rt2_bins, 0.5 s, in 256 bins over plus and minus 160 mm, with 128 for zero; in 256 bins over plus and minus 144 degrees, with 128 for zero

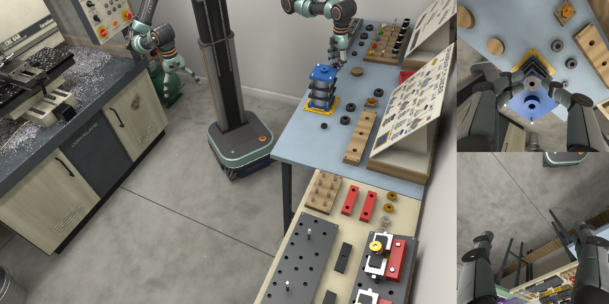R 438 -362 1097, 12 2 -99, 0 100 2, 126, tips 0 -75 146, 12 74 147, -12 74 147. L 621 287 1048, -1 0 -100, 98 -20 -1, 28, tips 0 23 145, 12 -22 146, -12 -22 146. Base. Camera 1553 -525 1866, -65 17 -74, 41 90 -15

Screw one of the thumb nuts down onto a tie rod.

0 128 128 128 128 128 128 0 128 128 128 128 128 128 128 128 128 128 128 128 128 128 128 247 128 112 122 128 141 124 128 140 125 128 128 128
